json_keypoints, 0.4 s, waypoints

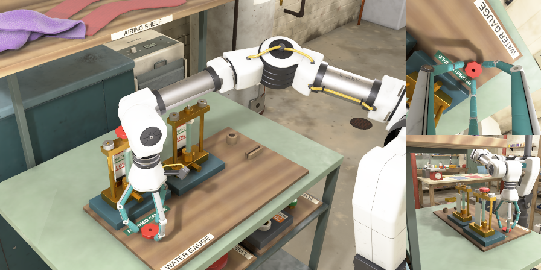R 467 281 34, 0 0 -100, -31 95 0, 54, tips 0 -33 200, 29 17 199, -29 17 199. Base. Camera -220 805 889, 58 -59 -56, -70 -71 2
{"arm": {"points": [467.1, 281.0, 154.2, 478.9, 245.8, 34.3, 455.9, 315.7, 34.1], "thumb": [0.0, -33.1, 199.6], "index": [28.6, 16.6, 199.1], "middle": [-28.8, 17.0, 199.3]}, "base": [0.0, 0.0, 0.000]}

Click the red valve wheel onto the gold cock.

{"arm": {"points": [467.0, 281.0, 154.4, 475.0, 257.3, 34.5, 459.6, 304.1, 34.3], "thumb": [0.0, -21.8, 197.6], "index": [18.0, 10.1, 197.1], "middle": [-17.1, 10.4, 197.3]}, "base": [0.1, -0.1, 0.000]}
